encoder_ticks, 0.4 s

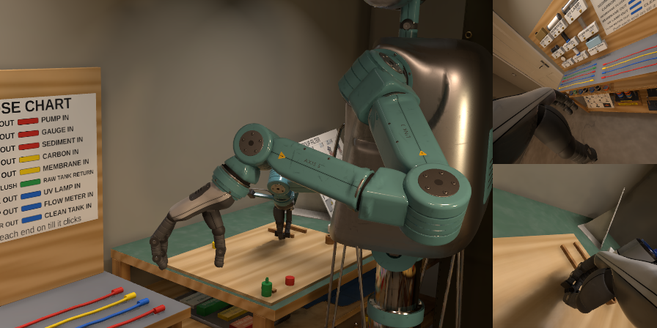R joints 17 14 -15 74 -19 -88 96, 431 -370 45, 0 0 -100, 11 -99 0, 12, tips 15 33 124, 24 60 125, 6 61 125. L joints -49 40 52 137 42 -73 34, 247 500 278, 0 1 -100, -87 -50 0, 77, tips 15 -1 124, 24 -93 126, 7 -93 126. Torso joints 488. Base. Camera -258 1374 658, 42 -89 -21, -90 -43 3
2236,2212,1874,2884,1828,1043,3141,12,15,33,124,24,60,125,6,61,125,1488,2507,2635,3607,2523,1215,2439,77,15,-1,124,24,-93,126,7,-93,126,488,0,0,2048

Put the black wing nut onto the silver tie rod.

2063,2428,1924,3203,2018,1107,2894,0,16,44,121,23,55,123,6,55,123,1488,2508,2635,3607,2523,1215,2439,77,15,-1,124,24,-94,126,7,-93,126,488,0,0,2048
